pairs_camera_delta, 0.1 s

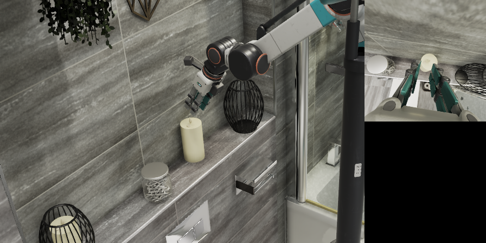R 45 -55 1737, -28 56 78, 70 -43 56, 30. Camera 1095, -10 -85 -52

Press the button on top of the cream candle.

position x=-6 y=-8 z=+36 rotation rx=+2.4 ry=-3.5 rz=-0.5
